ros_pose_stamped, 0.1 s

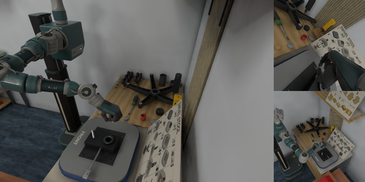R 498 -344 855, 8 -15 -99, 93 36 2, 0, tips 17 37 106, 18 57 108, 6 44 64, -10 42 57, -21 41 52. Base. Camera 741 -842 1429, -20 80 -57, 97 25 2
pose: {position: {x: 0.4980, y: -0.3445, z: 0.8546}, orientation: {x: 0.565, y: 0.821, z: -0.038, w: 0.076}}
gripper: {position: 0.0000}
thumb: {thumb_x: 0.0174, thumb_y: 0.0365, thumb_z: 0.1057}
index: {index_x: 0.0185, index_y: 0.0569, index_z: 0.1076}
middle: {middle_x: 0.0064, middle_y: 0.0445, middle_z: 0.0644}
ring: {ring_x: -0.0097, ring_y: 0.0419, ring_z: 0.0573}
little: {little_x: -0.0215, little_y: 0.0410, little_z: 0.0520}
base: {forward: 0.0000, left: 0.0000, turn_left: 0.000}

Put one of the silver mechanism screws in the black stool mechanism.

pose: {position: {x: 0.5178, y: -0.3951, z: 0.8508}, orientation: {x: 0.617, y: 0.783, z: -0.043, w: 0.068}}
thumb: {thumb_x: 0.0178, thumb_y: 0.0403, thumb_z: 0.1038}
index: {index_x: 0.0192, index_y: 0.0544, index_z: 0.1055}
middle: {middle_x: 0.0063, middle_y: 0.0440, middle_z: 0.0649}
ring: {ring_x: -0.0105, ring_y: 0.0419, ring_z: 0.0572}
little: {little_x: -0.0211, little_y: 0.0409, little_z: 0.0521}
base: {forward: -0.0001, left: -0.0002, turn_left: 0.000}
